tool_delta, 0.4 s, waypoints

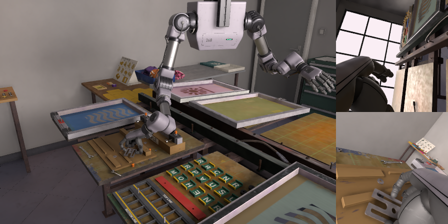R -183 651 1120, -17 98 -2, -95 -16 28, 25, tips 15 19 109, 23 75 110, 5 44 69, -11 40 61, -27 38 56. L 774 386 1275, 62 74 -28, 13 26 96, 96, tips 15 12 123, 26 -105 124, 5 -106 125, -16 -106 122, -40 -102 103. Base. Camera 668, 0 36 93, 100 0 0

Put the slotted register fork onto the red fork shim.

R502505452500500500485t501505499i500496499m500500497r500501496l500501497 L500500500 B500500500
